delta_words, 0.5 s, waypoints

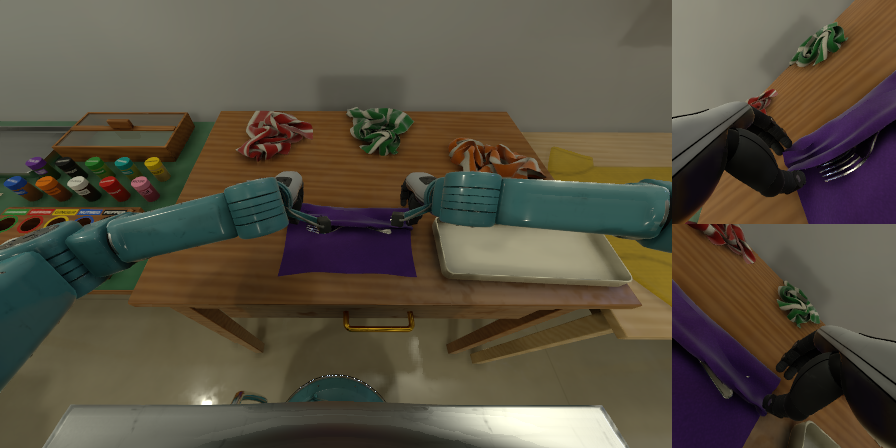R 160 433 339, 0 99 10, 0 -10 99, 34, tips 15 22 124, 21 71 125, 4 71 125. L -86 425 338, 0 99 17, 0 17 -99, 35, tips 15 -22 124, 21 -72 125, 4 -72 126. Base. Head 0 55. Camera 1292, 0 82 57, 100 0 0

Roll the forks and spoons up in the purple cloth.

R right 22 up 35 near 18 tipnear 3 close 1t500500500i500500500m501500500 L left 25 up 27 near 18 tipnear 4t500500500i500501500m500500500
